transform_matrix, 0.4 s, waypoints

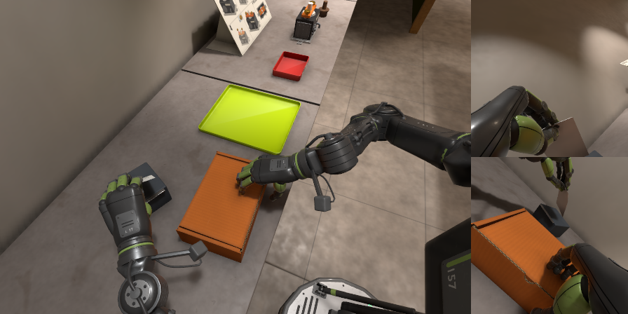R 452 -139 84, 21 5 -98, 95 24 22, 63, tips 16 7 124, 21 85 126, 4 84 125, -13 80 122, -28 82 110. L 684 -2 182, 60 -62 -50, -37 33 -87, 0, tips 16 -42 123, 23 -52 125, 4 -52 125, -12 -50 120, -28 -50 109. Base. Camera 367 166 645, 26 -55 -79, -91 -41 -2
right matrix: -0.248 0.946 0.211 0.452 0.969 0.243 0.051 -0.139 -0.003 0.217 -0.976 0.084; gripper: 0.063; thumb: 0.016 0.007 0.124; index: 0.021 0.085 0.126; middle: 0.004 0.084 0.125; ring: -0.013 0.080 0.122; little: -0.028 0.082 0.110
left matrix: -0.705 -0.370 0.605 0.684 -0.708 0.333 -0.623 -0.002 0.029 -0.867 -0.497 0.182; gripper: 0.000; thumb: 0.016 -0.042 0.123; index: 0.023 -0.052 0.125; middle: 0.004 -0.052 0.125; ring: -0.012 -0.050 0.120; little: -0.028 -0.050 0.109
base: 0.000 0.000 0.000

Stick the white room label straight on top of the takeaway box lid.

right matrix: -0.299 0.939 0.167 0.469 0.954 0.295 0.048 -0.147 -0.005 0.174 -0.985 0.111; gripper: 0.048; thumb: 0.015 0.015 0.124; index: 0.021 0.078 0.126; middle: 0.004 0.075 0.125; ring: -0.013 0.071 0.121; little: -0.028 0.077 0.110
left matrix: -0.595 -0.390 0.703 0.637 -0.803 0.235 -0.548 -0.029 0.048 -0.890 -0.453 0.182; thumb: 0.017 -0.057 0.117; index: 0.020 -0.040 0.120; middle: 0.005 -0.046 0.121
